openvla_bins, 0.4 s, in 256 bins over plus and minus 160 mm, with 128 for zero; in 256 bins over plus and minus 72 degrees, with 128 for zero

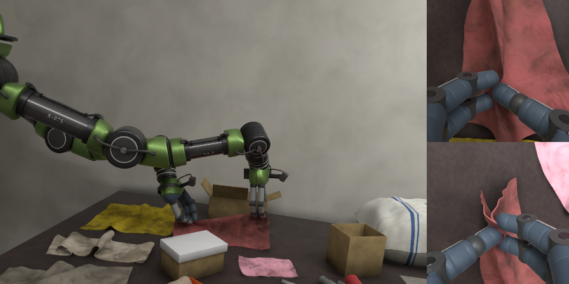R 136 211 1049, 0 100 5, -33 5 -94, 0, tips 0 -5 142, 12 6 144, -12 6 144. L -71 241 1088, 47 86 22, -27 37 -89, 0, tips 0 4 142, 12 -8 145, -12 -8 145. Camera 444, 8 -99 -14

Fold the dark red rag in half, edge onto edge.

129 122 136 136 129 126 0 128 128 128 128 128 128 128 128 128 130 94 136 123 128 134 0 128 128 128 128 128 128 128 128 128
